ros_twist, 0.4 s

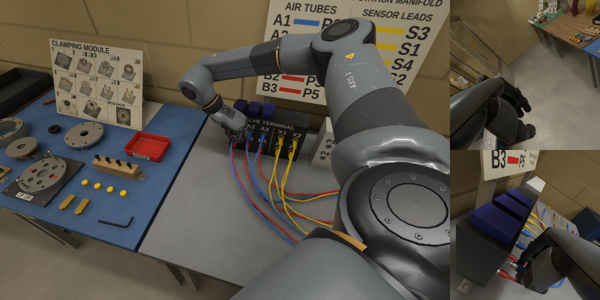R 516 -364 110, 7 -8 -99, -80 -59 -1, 7, tips 16 33 123, 24 57 125, 6 56 124, -13 41 62. L 246 524 510, 0 1 -100, -68 -73 -1, 22, tips 16 -28 124, 25 -66 124, 6 -66 124, -13 -40 66. Base. Head -35 48. Camera 115 -45 609, 55 -38 -74, -57 -82 0

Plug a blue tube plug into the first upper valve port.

right_twist: {linear: {x: 0.005, y: -0.006, z: 0.000}, angular: {x: 0.00, y: 0.00, z: 0.00}}
right_gripper: {position: 0.000}
right_thumb: {thumb_x: 0.000, thumb_y: 0.000, thumb_z: 0.000}
right_index: {index_x: 0.000, index_y: 0.000, index_z: 0.000}
right_middle: {middle_x: 0.000, middle_y: -0.004, middle_z: 0.000}
right_ring: {ring_x: 0.000, ring_y: 0.003, ring_z: -0.009}
left_twist: {linear: {x: 0.000, y: 0.000, z: 0.000}, angular: {x: 0.00, y: 0.00, z: 0.00}}
left_gripper: {position: 0.022}
left_thumb: {thumb_x: 0.000, thumb_y: 0.000, thumb_z: 0.000}
left_index: {index_x: 0.000, index_y: 0.000, index_z: 0.000}
left_middle: {middle_x: 0.000, middle_y: 0.000, middle_z: 0.000}
left_ring: {ring_x: 0.000, ring_y: 0.000, ring_z: 0.000}
cmd_vel: {linear: {x: 0.000, y: 0.000}, angular: {z: 0.000}}
head: {pan: 0.00, tilt: 0.00}
